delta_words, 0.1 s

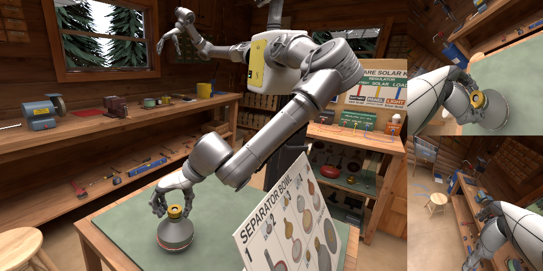R -209 -45 1363, -1 100 0, -99 -1 -12, 104, tips 9 -10 133, 25 112 135, 7 113 135, -11 113 131. L -74 403 494, 1 100 0, 97 -1 -26, 49, tips 13 -18 134, 24 -83 135, 7 -83 135, -12 -83 131. Base. Camera 525, 1 33 94, 100 -2 0

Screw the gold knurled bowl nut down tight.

R right 0 L left 1 ccw 15 close 1t500500500i500499500m500500500r500500500 B500500500
